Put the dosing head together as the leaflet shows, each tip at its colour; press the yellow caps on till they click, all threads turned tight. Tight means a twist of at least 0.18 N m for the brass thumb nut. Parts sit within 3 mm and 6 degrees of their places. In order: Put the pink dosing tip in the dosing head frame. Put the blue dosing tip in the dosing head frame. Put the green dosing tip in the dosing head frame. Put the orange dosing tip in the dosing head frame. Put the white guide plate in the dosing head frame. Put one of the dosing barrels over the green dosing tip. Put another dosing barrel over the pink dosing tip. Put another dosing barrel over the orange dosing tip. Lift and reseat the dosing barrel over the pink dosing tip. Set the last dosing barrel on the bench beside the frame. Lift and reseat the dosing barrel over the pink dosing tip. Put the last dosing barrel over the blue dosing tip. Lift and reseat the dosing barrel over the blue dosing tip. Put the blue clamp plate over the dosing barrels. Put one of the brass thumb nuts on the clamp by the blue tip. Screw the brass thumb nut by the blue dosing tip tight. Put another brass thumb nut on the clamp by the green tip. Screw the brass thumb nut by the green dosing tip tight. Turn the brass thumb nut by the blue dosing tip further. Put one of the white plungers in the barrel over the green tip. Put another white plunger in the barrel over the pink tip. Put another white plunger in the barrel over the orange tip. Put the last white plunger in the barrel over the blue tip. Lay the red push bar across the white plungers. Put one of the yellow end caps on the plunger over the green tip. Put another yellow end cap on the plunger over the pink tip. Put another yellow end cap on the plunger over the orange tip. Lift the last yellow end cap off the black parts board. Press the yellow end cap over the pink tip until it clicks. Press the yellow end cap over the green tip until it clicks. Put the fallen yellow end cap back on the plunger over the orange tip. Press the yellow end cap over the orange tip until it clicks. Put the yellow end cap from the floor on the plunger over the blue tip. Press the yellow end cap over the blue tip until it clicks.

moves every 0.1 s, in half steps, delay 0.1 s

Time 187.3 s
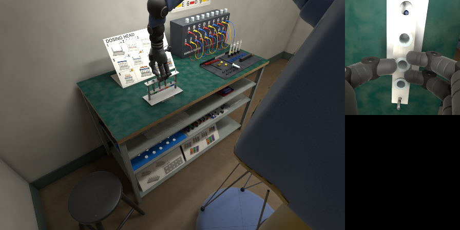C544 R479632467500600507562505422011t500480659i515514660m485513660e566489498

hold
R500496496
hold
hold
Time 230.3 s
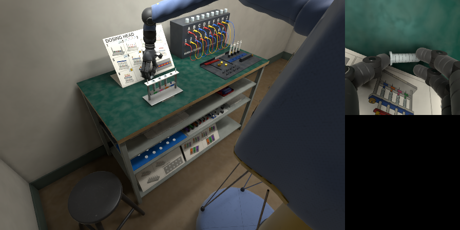C544 R459658515493599486456484411040t500468676i515530678m485530678e567533512

R489498477502500498500
R489498473
R488498471502500500500e481502489
R489498473e481502489
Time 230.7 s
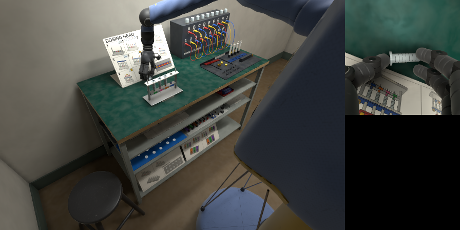C544 R456658510494599487456486411040t500468676i515530678m485530678e564532511

R489496475
R491498477
R491498477
R491498479
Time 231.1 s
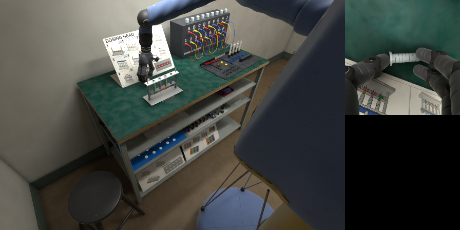C544 R454658505494599487456486411040t500468676i515530678m485530678e563532510

R493496484
R495496488
R496496492
hold
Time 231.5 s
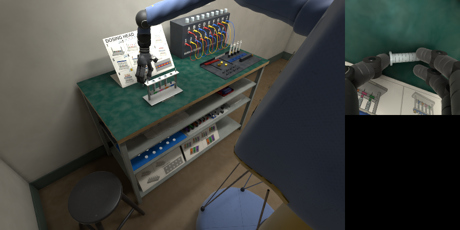C544 R453658503494599487456486411040t500468676i515530678m485530678e561532509

R500496498
R502490500
R502482502
R502472500
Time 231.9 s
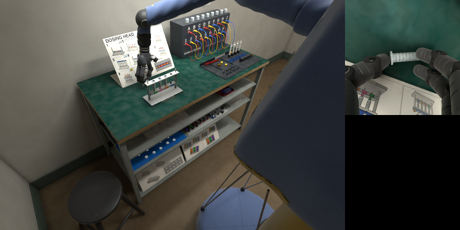C544 R453656503494599487456486411040t500468676i515530678m485530678e562531509

R502462498
R500462498
R500478496
R500494496
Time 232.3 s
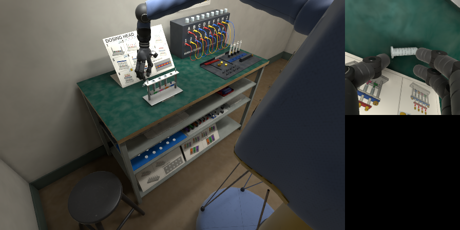C544 R453650503493599487456486411040t500468676i515530678m485530678e563528509

hold
hold
R500492496502526494500t500505500i500496500m500496500e490502493
R500488496505552490500
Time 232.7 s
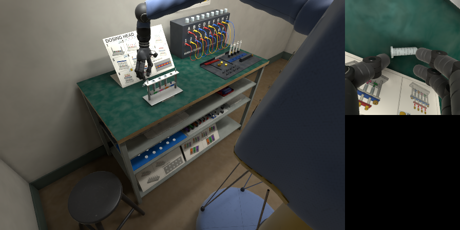C544 R453649503494599488449487415038t500469677i515530678m485529678e562528509

R498488496507564490500t500505500m500496500
R500492496509570490500t500504500i500496500m500496500
R500494496509574490500i500496500e479516489
R498492496509576490500t500504499i500498500e473492480
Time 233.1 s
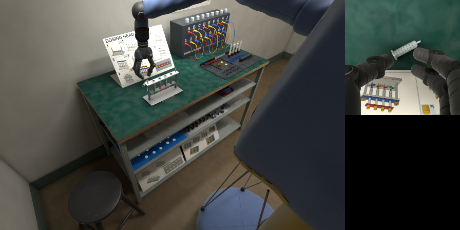C544 R453648503497600495412495452027t500475676i515525678m485524678e560530508

R500492494508576492500t500514495i500491497m500490497e473490480
R500494492510574495500t500503499i500498500m500498500e473484479
R500500494512574497500t500508497i500493498m500493498e473494480
R498502496512572499500t500492503i500503502m500504502e473488479
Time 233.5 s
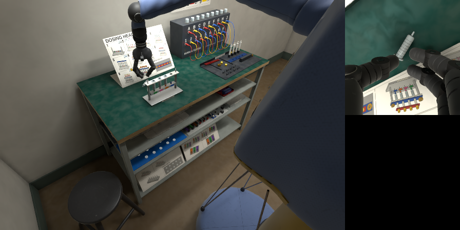C544 R453648503501600503400501509015t500482674i515520677m485519677e556527504

R498508496508558498500
R500510498506542500500e483510489
R500508498504522500500e488512493
hold
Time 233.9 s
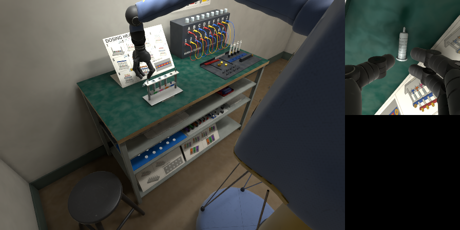C544 R453650503503600507409500540024t500476676i515522678m485522678e553526502

hold
hold
R500514496
R500532496500498500500
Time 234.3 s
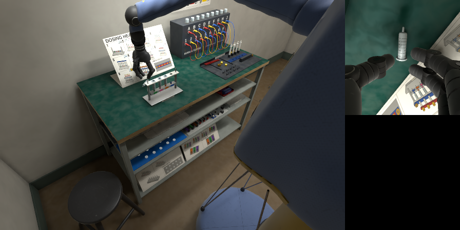C544 R453651503503600507409500540024t500475677i515522678m485522678e552527502

R500538496
R500532496
R500520496
R500510498
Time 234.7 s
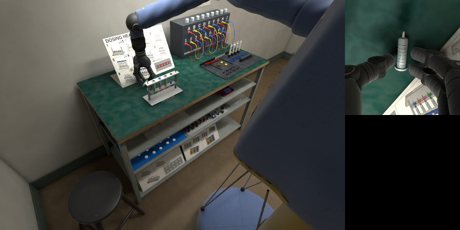C544 R453659502504600507408500540024t500475677i515522678m485522678e551532502

hold
R502500498
hold
hold
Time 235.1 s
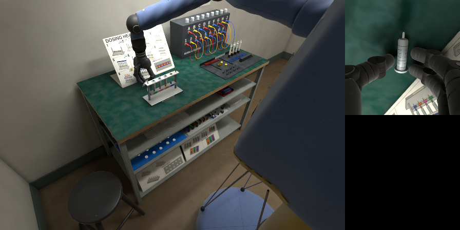C544 R453659503503600507408500540024t500475677i515522678m485522678e551533502

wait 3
R500500498
hold
hold
Rt500504500i500496500m500496500
Rt500505500m500495500
Rt500505500i500495500m500495500
Rt500505500i500495500m500495500
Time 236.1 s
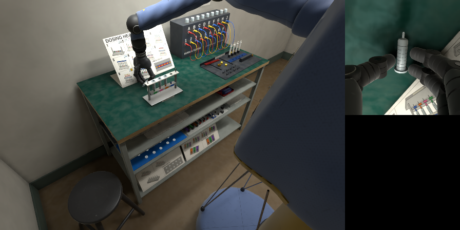C544 R453660503503600507408500540018t500479677i515520678m485519678e551533502

Rt500505500m500495500
Rt500501500i500499500m500499500
Rt500504498i500497499m500497498
Rt500508496i500494498m500494497
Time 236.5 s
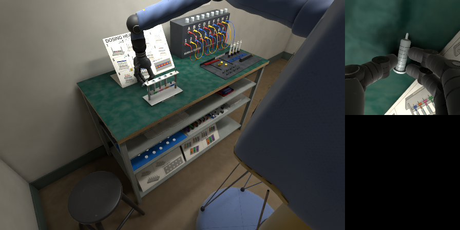C544 R453659503503600507408500540014t500481677i515518678m485517679e551533502

Rt500510496i500493498m500492497
Ri500493497
hold
hold
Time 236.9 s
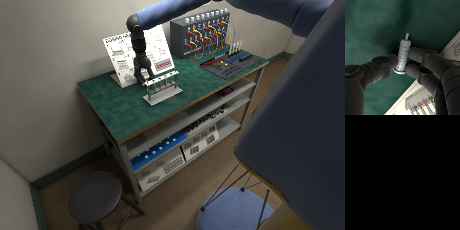C544 R453660503503600507408500540012t500482676i515517677m485516678e551533502

R500490496i500493498
R500480496t500508497i500494498m500494498
R502466496502492504500t500506498i500496499m500495498
R506454494502482508500
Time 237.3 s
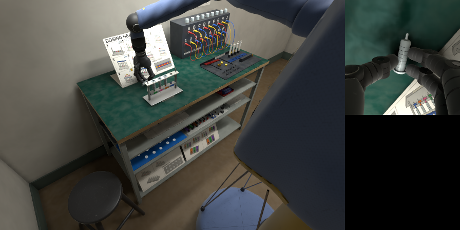C544 R453656502502600508407499538012t500482676i515517678m485516678e553530503

R512452493501476512500
R515460491501472516500t500507497i500495498e554468531
R517464489501470516500t500508497i500494498m500494498e558470531
R519466487503470514500t500509497i500493498m500493498
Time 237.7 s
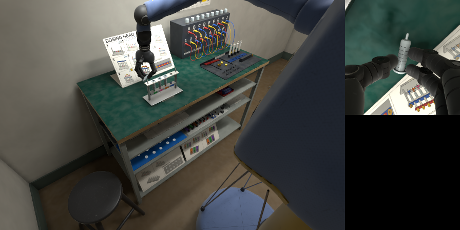C544 R456647501489599509402488517012t500482676i515517678m485516678e565522509

R517470487505470516500
R519472487505468516500
R521474487505470514500
R519474487507470514500t500509496
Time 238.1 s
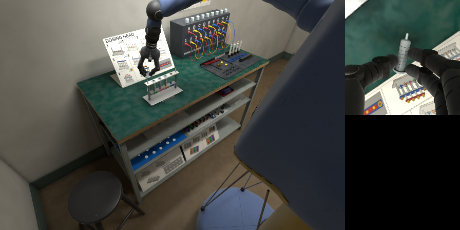C544 R459641499476597509403476493012t500482676i515517678m485516678e578518516

R517476485509470515500
R519478485509470517500e557492521
R519478487511472517500e555492519
R519478487511472515500e555496519
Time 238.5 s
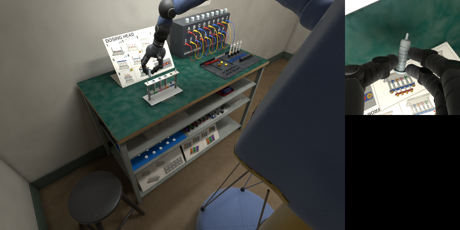C544 R463636496462592510411467470012t500482676i515517678m485516678e591515520

R519480485511472515500t500507498i500494498e553500517
R519480487513472515500t500508497i500493497
R519480487515474515500t500509497m500492497
R519480487515474517500
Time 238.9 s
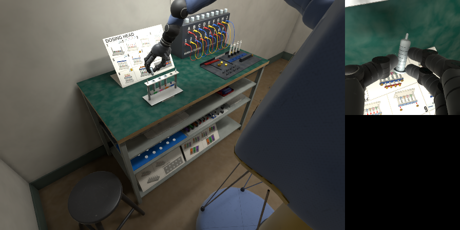C544 R467632494450586510424462448012t500482676i515517677m485516678e602514523

R519482485517474517500
R519482487517474515500
R519480485517474515500e551508511
R519480485519476515500
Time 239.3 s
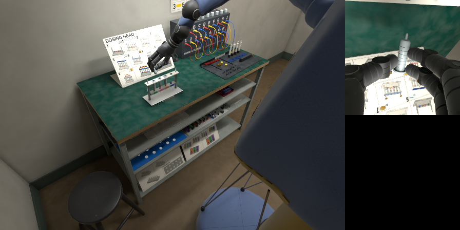C544 R471628491438578510440462429012t500482676i515517677m485516678e614515526

R519482485521476515500
R521484485521476515500
R521484485521478515500
R521482485523480515500e557524511
